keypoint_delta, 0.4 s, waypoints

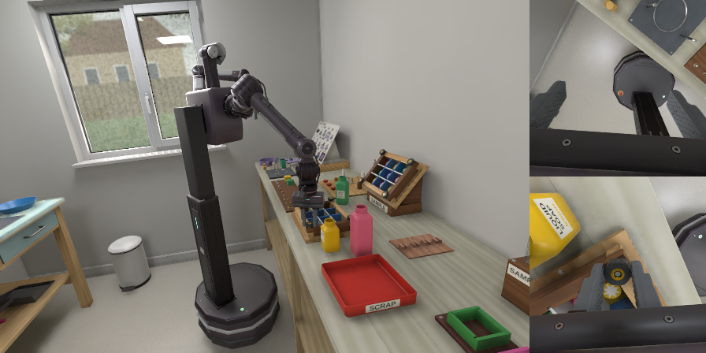R 121 480 906, -1 100 0, -96 -1 29, 28. L -113 146 1877, 0 100 0, 62 0 -78, 110. Base. Camera 552, -3 30 95, 99 10 0

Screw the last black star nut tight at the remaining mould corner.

R500500499484500492517500509 L500500500500500500500500500 B500500500
